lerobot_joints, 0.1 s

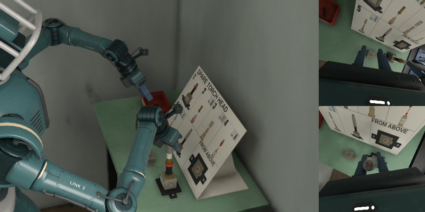R joints 56 17 -57 94 -137 81 24, 548 4 177, 43 31 -85, 58 -81 0, 26. L joints 80 58 -79 113 -114 73 -109, 520 233 230, 48 -9 -87, 20 -96 21, 32. Torso joints 442. Base. Camera 147 -1245 1239, 22 79 -57, 97 -26 2
{"right_j1.pos": 56.2, "right_j2.pos": 16.8, "right_j3.pos": -57.1, "right_j4.pos": 93.8, "right_j5.pos": -136.6, "right_j6.pos": 81.3, "right_j7.pos": 24.1, "right_grip.pos": 24, "left_j1.pos": 80.3, "left_j2.pos": 58.3, "left_j3.pos": -79.2, "left_j4.pos": 112.8, "left_j5.pos": -113.9, "left_j6.pos": 73.1, "left_j7.pos": -109.4, "left_grip.pos": 29, "t1.pos": 441.5, "forward.pos": 0.0, "left.pos": 0.0, "turn_left.pos": 0.0}

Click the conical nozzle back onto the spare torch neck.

{"right_j1.pos": 55.5, "right_j2.pos": 16.7, "right_j3.pos": -57.2, "right_j4.pos": 93.6, "right_j5.pos": -137.1, "right_j6.pos": 80.8, "right_j7.pos": 23.9, "right_grip.pos": 0, "left_j1.pos": 80.4, "left_j2.pos": 58.3, "left_j3.pos": -79.1, "left_j4.pos": 112.8, "left_j5.pos": -113.9, "left_j6.pos": 73.2, "left_j7.pos": -109.4, "left_grip.pos": 29, "t1.pos": 440.9, "forward.pos": -0.2, "left.pos": 0.2, "turn_left.pos": 0.0}
